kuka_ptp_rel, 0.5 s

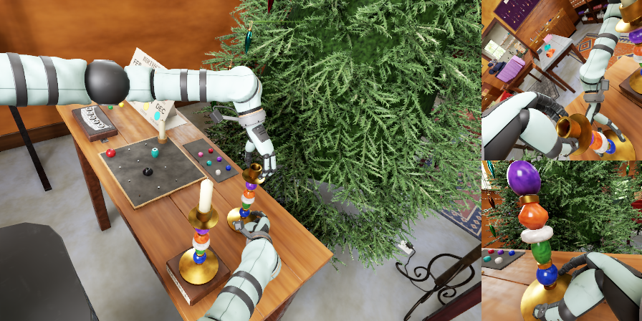R joints 37 7 -22 47 84 -32 10, 579 -10 16, 2 80 -60, 100 -1 2, 38, tips 21 4 104, 18 74 106, 5 37 61. L joints 75 19 -49 46 116 -84 -27, 579 0 212, 0 1 -100, -12 99 1, 31, tips 12 -18 104, 20 -62 105, 5 -63 105. Torso joints 360. Base. Camera 172 -323 662, 56 52 -64, 76 -63 15

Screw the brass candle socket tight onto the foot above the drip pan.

R: PTP_REL {A1 0.02, A2 0.00, A3 0.10, A4 -0.12, A5 0.22, A6 -0.06, A7 -0.24}
R: GRIP(35.2)
L: PTP_REL {A1 0.97, A2 8.75, A3 -15.49, A4 28.21, A5 -38.70, A6 9.17, A7 85.71}
L: GRIP(33.2)
L: SET_thumb({thumb_x -0.1, thumb_y 2.3, thumb_z 0.0})
